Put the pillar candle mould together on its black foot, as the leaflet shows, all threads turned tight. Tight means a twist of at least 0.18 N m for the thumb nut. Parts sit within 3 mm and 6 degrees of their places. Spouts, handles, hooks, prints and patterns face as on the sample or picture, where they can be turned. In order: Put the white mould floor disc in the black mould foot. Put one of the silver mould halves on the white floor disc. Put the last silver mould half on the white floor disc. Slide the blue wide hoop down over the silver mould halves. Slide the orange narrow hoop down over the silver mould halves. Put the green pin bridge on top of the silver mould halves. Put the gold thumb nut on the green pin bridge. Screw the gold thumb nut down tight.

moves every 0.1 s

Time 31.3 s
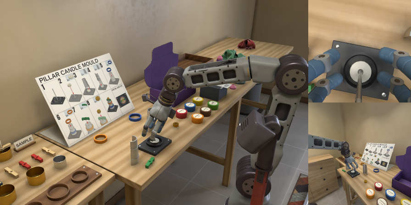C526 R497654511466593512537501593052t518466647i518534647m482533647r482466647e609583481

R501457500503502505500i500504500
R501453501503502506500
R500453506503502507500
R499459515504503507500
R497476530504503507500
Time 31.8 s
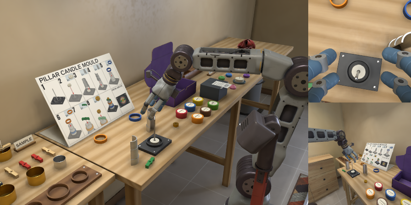C526 R497630514456588519540501591058t518463647i518537647m482537647r482463647e615585479

R496494542504502507500
R496504549504502507500
R496507548504502507500
R497510542503502505500
R498513533502502504500
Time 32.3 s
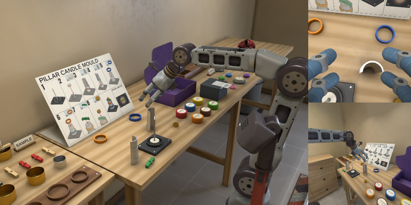C526 R494630536447581525543501590059t518463647i518537647m482537647r482463647e610584476

R499514519
R500513506
R500507500
hold
hold
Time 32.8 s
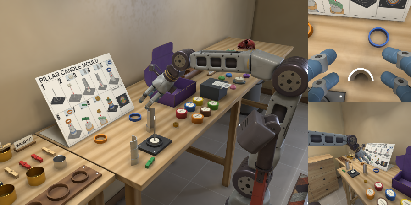C526 R494636542446580526544501590059t518463647i518537647m482537647r482463647e608583476

R500507499
R501514499
R501519499500501500500
R501521499
R500518499
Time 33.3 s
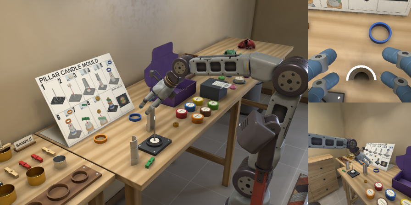C526 R494642542446580527545501589059t518463647i518537647m482537647r482463647e608583476

R500512499
hold
R500501500
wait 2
Rt500504500i500496500m500496500r500504500
Rt500507500i500493500m500493500r500507500
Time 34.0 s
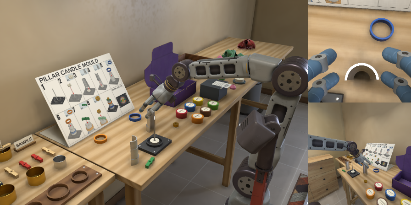C526 R494646542446580527545501589057t518464647i518537647m482537647r482463647e607583476

Rt500510500i500490500m500490500r500510500
Rt500506500i500495500m500495500r500505500
Rt500506500i500494500m500495500r500506500
Rt500504499i500494499m500494499r500506499
Rt500514496i500479494m500479494r500521494
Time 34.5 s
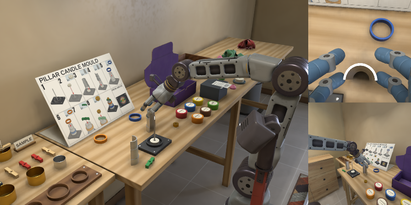C526 R494646542446580527545501589036t518475647i518526647m482529647r482472647e607583476

Rt500522491i500468486m500466486r500533486
Rt500497501i500503501m500497500r500502500
Ri500515505m500497500r500502500
hold
Rr500504499
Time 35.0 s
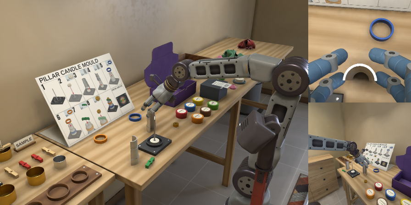C526 R494646542446580527545501589030t518476646i518522646m482528647r482472647e607583476

Rm500495499r500505499
R500498500m500494499r500506499
R500493500
R498484496500502500500m500493499r500507499
R495476489500503500500
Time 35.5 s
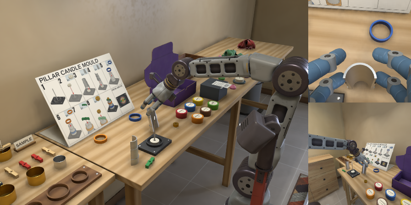C526 R494643541446580527546501589033t518475647i518525646m482528647r482472647e608583476

R491474479500504501500m500492499r500508499
R488478469499504501500
R490486464499503500500m500491498r500509498
R497496465m500490498
R503503467r500510498
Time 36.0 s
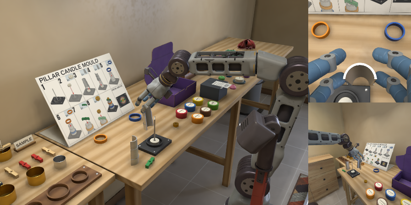C526 R490634526448580530551501586033t518475647i518525646m482527648r482473647e613584478

R506507470m500490497
R507507476m500489497r500511497
R505506483
R503503490m500489497r500512497
R501501496m500488497
